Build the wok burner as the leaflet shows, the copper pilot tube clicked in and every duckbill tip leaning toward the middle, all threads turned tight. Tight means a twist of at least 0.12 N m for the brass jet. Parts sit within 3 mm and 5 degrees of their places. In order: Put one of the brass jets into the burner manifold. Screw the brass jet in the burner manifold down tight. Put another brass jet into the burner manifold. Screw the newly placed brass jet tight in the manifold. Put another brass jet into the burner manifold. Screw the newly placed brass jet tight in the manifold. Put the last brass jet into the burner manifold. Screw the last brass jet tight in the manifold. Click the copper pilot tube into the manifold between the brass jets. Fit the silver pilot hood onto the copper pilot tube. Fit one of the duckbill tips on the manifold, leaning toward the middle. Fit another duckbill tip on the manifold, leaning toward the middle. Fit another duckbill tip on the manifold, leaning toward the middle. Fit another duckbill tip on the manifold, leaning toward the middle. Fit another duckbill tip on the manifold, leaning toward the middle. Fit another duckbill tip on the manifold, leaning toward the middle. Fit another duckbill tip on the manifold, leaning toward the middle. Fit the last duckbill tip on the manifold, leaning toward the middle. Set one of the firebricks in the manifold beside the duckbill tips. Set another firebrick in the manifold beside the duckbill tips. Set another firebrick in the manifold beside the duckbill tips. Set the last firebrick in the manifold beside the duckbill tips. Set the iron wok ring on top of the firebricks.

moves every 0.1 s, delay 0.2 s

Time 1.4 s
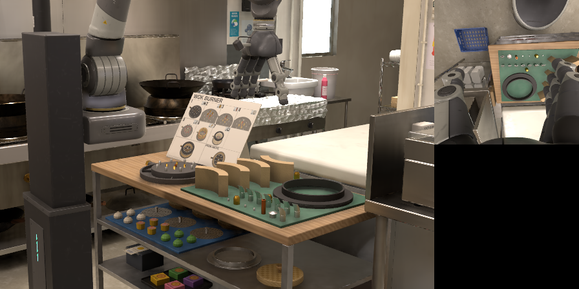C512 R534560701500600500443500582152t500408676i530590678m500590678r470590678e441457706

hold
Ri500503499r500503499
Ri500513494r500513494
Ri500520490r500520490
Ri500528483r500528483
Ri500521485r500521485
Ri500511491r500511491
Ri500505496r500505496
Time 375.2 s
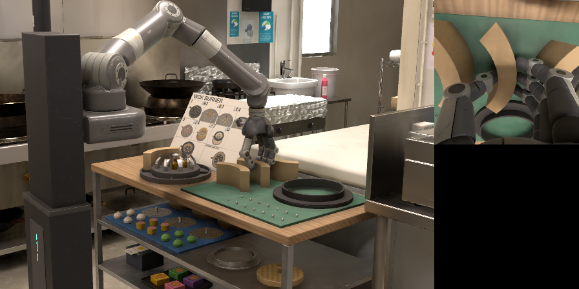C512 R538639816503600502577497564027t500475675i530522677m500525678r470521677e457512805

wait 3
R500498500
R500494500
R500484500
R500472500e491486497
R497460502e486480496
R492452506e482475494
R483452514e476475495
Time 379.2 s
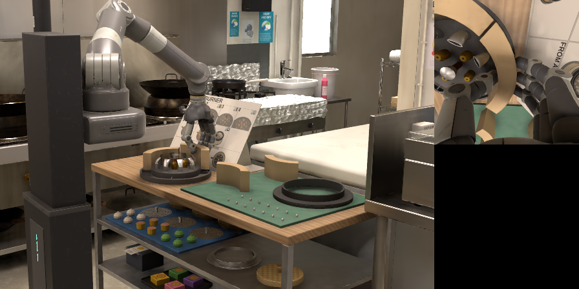C512 R484634859502600503575497566026t500475675i530521677m500525678r470521677e414510813

hold
R499500499
R499502498
R500501498
R500500499
R500499500
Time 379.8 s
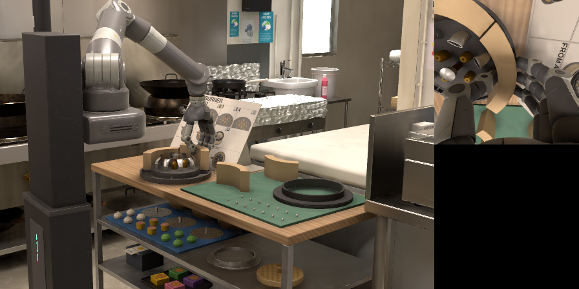C512 R484635859502600503575497566026t500475675i530521677m500525678r470521677e414510813

R501499501
R501500500
R500502499
R499504499
R499504500
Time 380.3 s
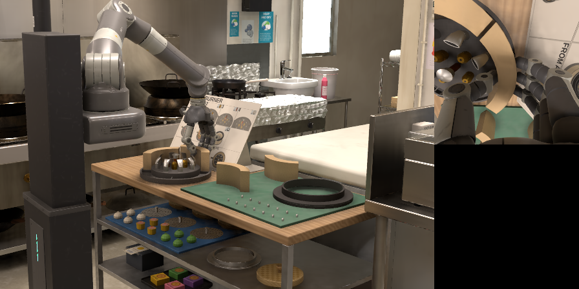C512 R484636859502600503575497566026t500475675i530521677m500525678r470521677e414511814

hold
hold
hold
R500501499t500513495i500495498m500491497r500494498
Rt500500501i500499500m500499500r500499500
Rt500498500i500501500m500501500r500501500
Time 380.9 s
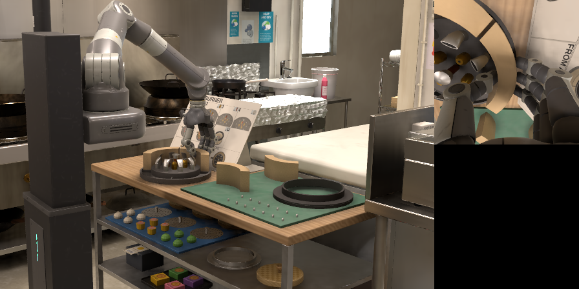C512 R484638859502600503575497566026t500475675i530521677m500525678r470521677e415512814

Rt500497500i500503500m500503500r500503500
Rt500497499i500504500m500504500r500504500
R500500500t500495500i500507500m500505500r500507500
Ri500506500
Rm500502500
Rr500502500
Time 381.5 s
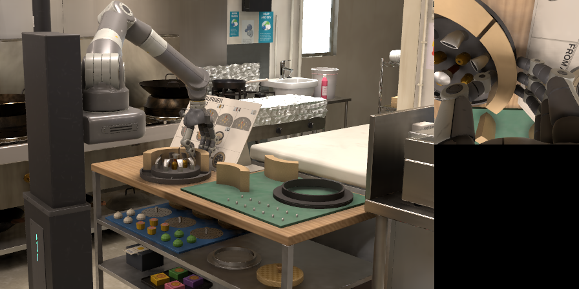C512 R484638859502600503575497566036t500471675i530526678m500529678r470526677e415512814

Rr500502501
hold
R500497499t500499500
R500492499
R502480499500502500500
R505469498500507500500
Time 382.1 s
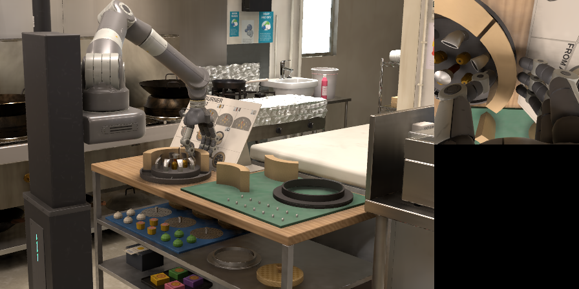C512 R484637859502600503575497566040t500468675i530530678m500531678r470531678e415512814

R516463492500521500500
R528464486499535500500e499497499
R535474484499542500500e503508504
R537485484499545500500e509515507
R538493483500546500500e514520509
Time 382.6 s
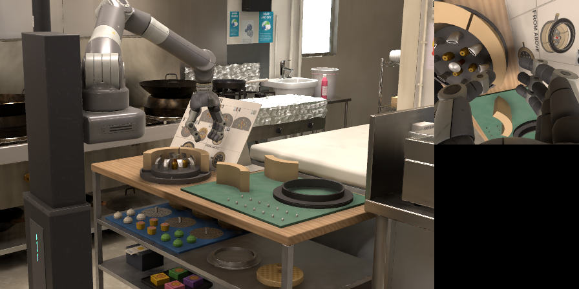C512 R493620855503600502594496533041t500467675i530530678m500531678r470531678e414506811

R538496482500546500500e516522510
R537497482500545500500e519523509
R537497483500545500500t500497500i500503500m500502500r500502500e521522507
R537498483500546500500e525523506
R537497482500546500500m500502500e527524505
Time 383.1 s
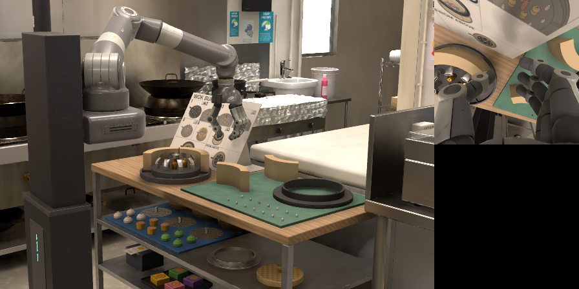C512 R514617845503600499585497448041t500467675i530530678m500531678r470531678e421516816

R537497482500545500500
R537497482500545500500
R537498482500546500500
R538498482500546500500
R538500482500545499500e535523494
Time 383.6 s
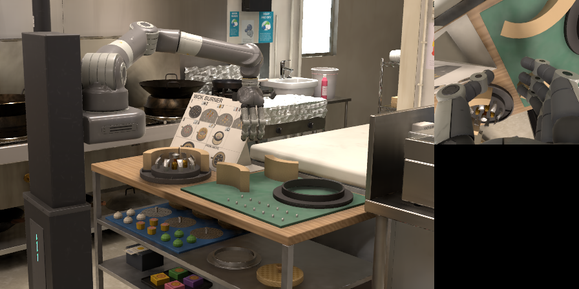C512 R534615836500600496514496401046t500464675i530533678m500533678r470533678e437528818

R537505482500545499500e534525492
R534517483501543500500e535529490
R531528485501538500500
R520532490500525499500
R508528496500510499500
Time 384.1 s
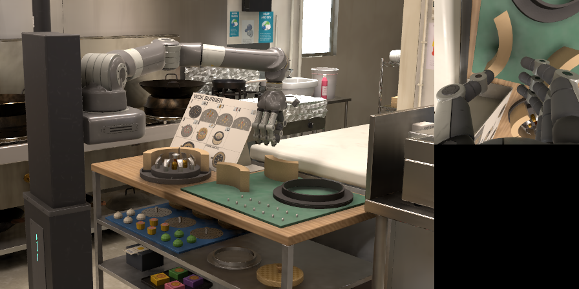C512 R554619826497600497435496424046t500464675i530533678m500533678r470533678e457542813

R501517500501502499500
hold
hold
hold
R500507500500500500500
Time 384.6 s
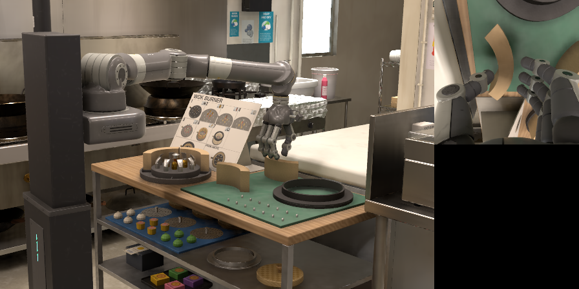C512 R558629824497600498424496436046t500464675i530533678m500533678r470533678e463550811

R501515500
R501519499
R500518500t500503500i500497500m500496500r500496500
R499516500t500511500i500489500m500488500r500488500
R500511500i500489500m500488500r500488500e498510500
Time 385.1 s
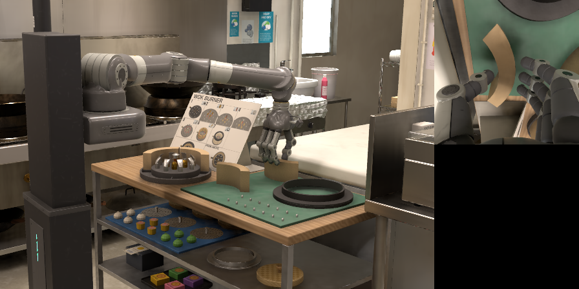C512 R558636824497600498424496436046t500464675i530533678m500533678r470533678e463553811

R500505500t500511500i500489500m500488500r500488500
Ri500496501m500500499r500494500
R500500500t500499500i500496500m500501499r500499499
R500501500t500510496i500496498m500492497r500494497
Rt500520492i500490496m500485496r500488496
Rt500528488i500486495m500482495r500484495
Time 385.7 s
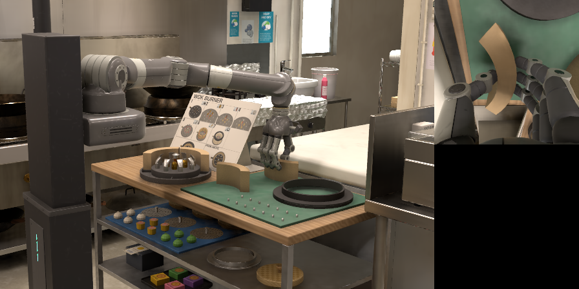C512 R558639824497600498424496436030t500473676i530522679m500526678r470522679e463557811

Ri500487495r500485495
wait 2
R500498500
R498495500500499500500
R488490499500493500500
R476484499500486499500
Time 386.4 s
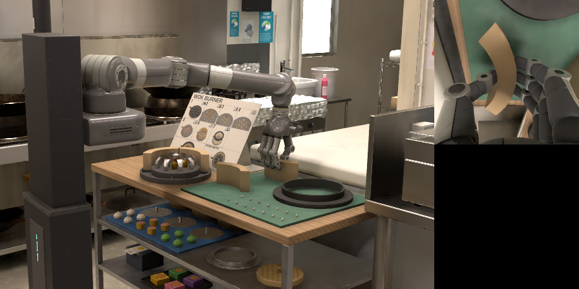C512 R558640824497600498424496435026t500474675i530520678m500524678r470520678e463557810

R463478499500478499500
R454473498500472500500
R449473497500469500500e448467514
R447473497500469500500e447469510
R447474497499469500500e448467505
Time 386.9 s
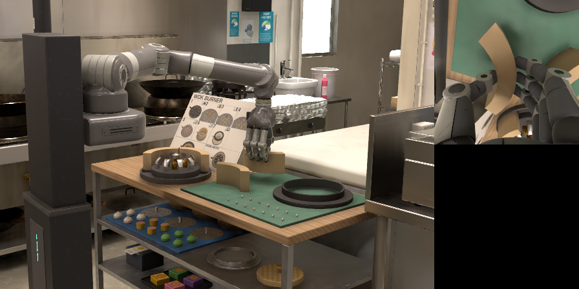C512 R540631824499600498453497412026t500474675i530520678m500524678r470520678e447546817

R448474497499468500500e450461499
R448475496499469501500e452461494
R448474497499469501500
R448474497499468501500
R448476497499468501500
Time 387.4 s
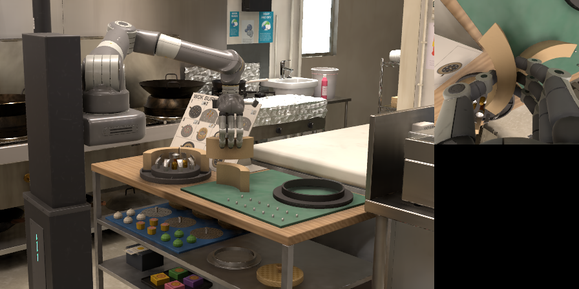C512 R511619822501600497510497401026t500474675i530520678m500524678r470520678e417528819

R448483497500469501500
R452492497500471500500
R468505498499480500500e473491488
R485513499499491501500
R497510500
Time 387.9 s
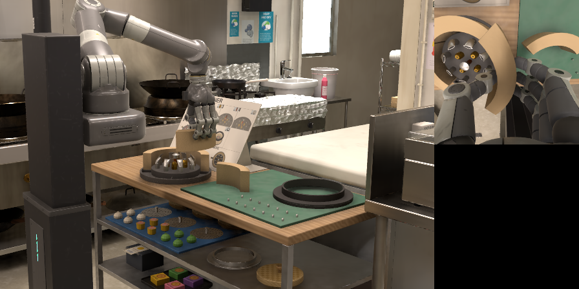C512 R484612820503600498562496422026t500474675i530520678m500524678r470520678e392509808

hold
hold
hold
R499510500
R499522499501499500500
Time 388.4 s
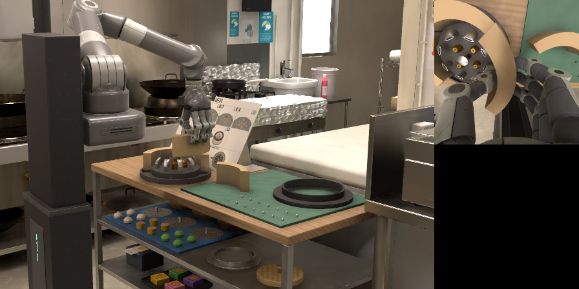C512 R482616820502600497566496425026t500474675i530520678m500524678r470520678e390510808

R499528499
R499528500
R498527501e502520508
R498522501
R499511500
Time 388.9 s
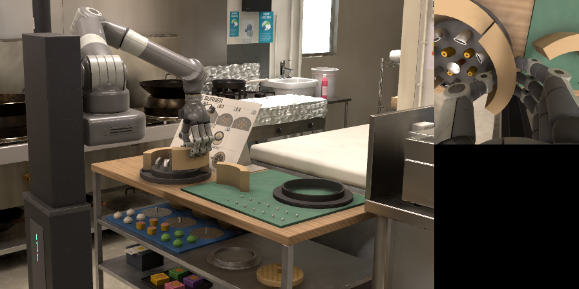C512 R482629820502600497566496425026t500474675i530520678m500524678r470520678e391517811

hold
hold
hold
R499500500
R500502500
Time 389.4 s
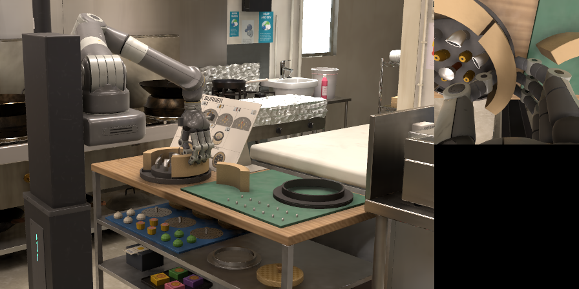C512 R481635820503600497566496425026t500474675i530520678m500524678r470520678e391522813

R500502500
R500500500
R500499499
R501499498
R501501499
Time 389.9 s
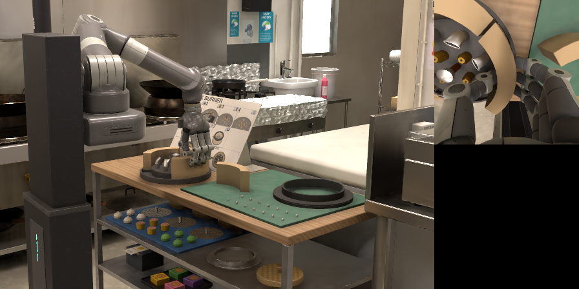C512 R481636821503600497566496425026t500474675i530520678m500524678r470520678e391523814

R500502500
R499504500
R499504500
R500502500
R500499500
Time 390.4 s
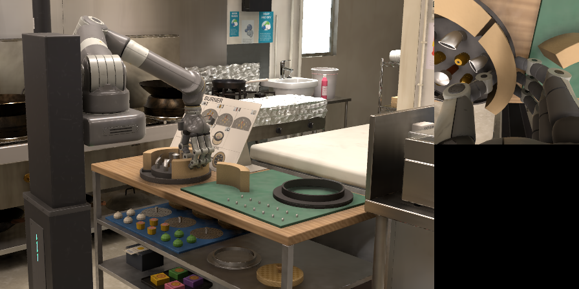C512 R481639820503600497566496425026t500474675i530520678m500524678r470520678e392524814

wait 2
R500501500500500500500t500514495i500493498m500492498r500493498
Rt500499500i500499500m500499500r500499500
R500500500t500498500i500502500m500501500r500501500
Rt500498500i500503500m500503500r500503500
Rt500497500i500504500m500504500r500504500
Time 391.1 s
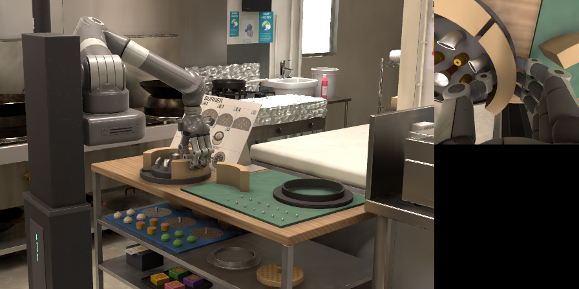C512 R481639820503600497566496425028t500473676i530521678m500524678r470520678e392525814

Rt500494500i500508500m500506500r500510500
hold
Rt500497500r500506500
hold
Ri500501500
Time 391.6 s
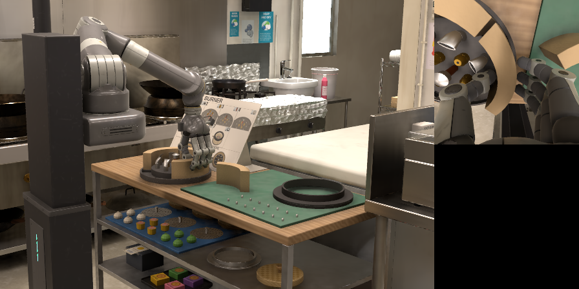C512 R481639820503600497566496425040t500467676i530529678m500530678r470529678e392525814

hold
R500497500
R500492500t500498500i500503500m500502500r500502500
R501481499500499500500
R505471497500494500500
R517466491500481500500e515470493
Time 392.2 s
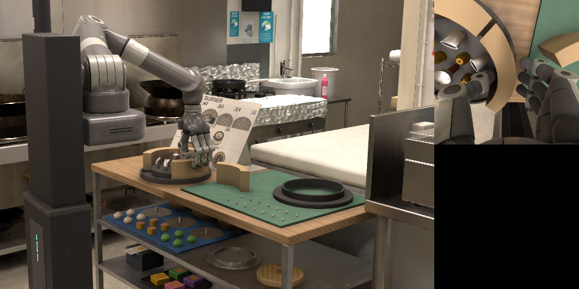C512 R481637820503600497566496425043t500466676i530532678m500532679r470532678e392524814

R530468485499467501500e530464493
R538480481499459501500e543465493
R540493480500456500500e549471492
R539501480500455500500e551477492
R539504481500455500500e552482491
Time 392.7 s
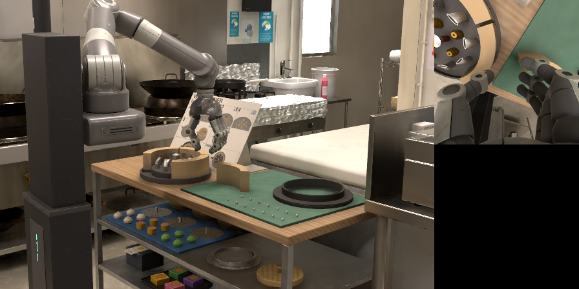C512 R495622814503600499595497469045t500465676i530533678m500533679r470533678e404507810

R540507480500455500500e554486489
R539510481500457499500e552490487
R531512484500466499500e542495489
R520512489501476500500e531501493
R510508495501487500500e516502497
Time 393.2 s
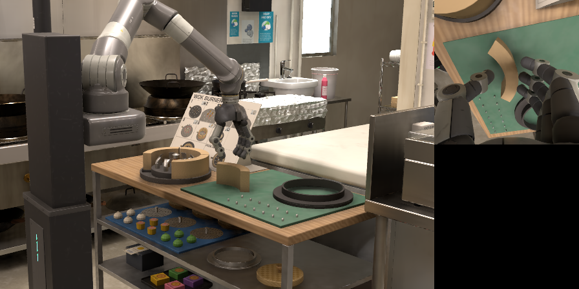C512 R516626803503600501587497550046t500465676i530533678m500533679r470533678e433498804

Re504500499
hold
hold
R500508500
R499516499
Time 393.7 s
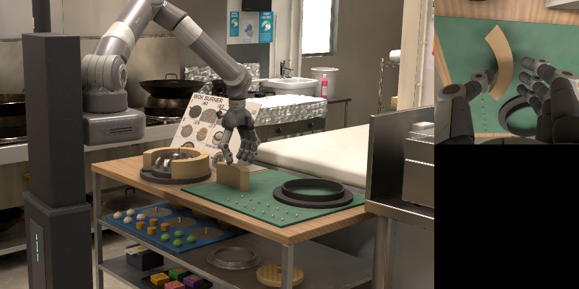C512 R520629801502600503577497563046t500465676i530533678m500533679r470533679e442498802

R499519499
R499518500t500504500i500496500m500495500r500495500
R500515500t500512500i500488500m500487500r500487500
R500511500t500512500i500488500m500487500r500487500
R500506500t500512500i500488500m500488499r500489499
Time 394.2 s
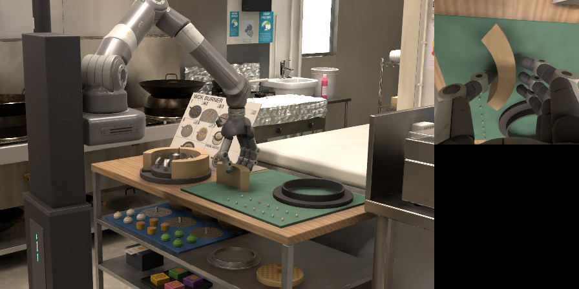C512 R520638801502600502577497563041t500466676i530531678m500531679r470531679e445502804

Rt500500499i500495500m500499499
Rt500502499i500500499m500496498r500498499
Rt500512496i500495498m500491497r500493498
Rt500523492i500490496m500486496r500489496
Rt500529487i500486495m500482494r500485494
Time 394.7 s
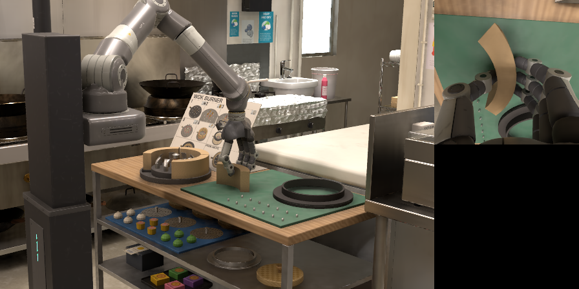C512 R520640801502600503577497563029t500473676i530522678m500525679r470521678e446504805

Rt500528488r500484494
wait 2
R500497500
R500493500499499500500
R498482501500497500500
R494471502500493500500
R485464503500483500500e481472486
